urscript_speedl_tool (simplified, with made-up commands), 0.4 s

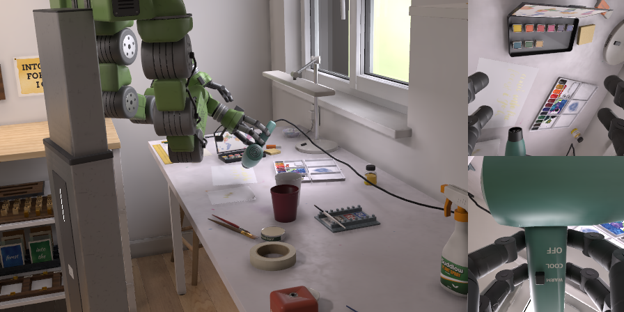R 70 496 1926, 82 56 -15, -18 50 84, 29, tips 18 -22 146, 18 23 146, -18 23 145, -18 -22 146. L -91 441 2214, 51 86 -2, 79 -45 42, 109, tips 19 63 147, 18 -62 147, -18 -63 146, -18 63 147. Base. Camera 649, -1 27 96, 100 5 0

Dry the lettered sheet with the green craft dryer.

right: speedl(in_tool([-0.003, 0.002, 0.000, 0.00, 0.00, 0.00]), a=5)
right: rq_move(226)
right: set_thumb([0.000, 0.000, 0.000])
right: set_index([0.000, 0.000, 0.000])
right: set_middle([0.000, 0.000, 0.000])
right: set_ring([0.000, 0.000, 0.000])
left: speedl(in_tool([0.000, 0.000, 0.000, 0.00, 0.00, 0.00]), a=5)
left: rq_move(35)
left: set_thumb([0.000, 0.000, 0.000])
left: set_index([0.000, 0.000, 0.000])
left: set_middle([0.000, 0.000, 0.000])
left: set_ring([0.000, 0.000, 0.000])
set_base([0.000, 0.000, 0.000])
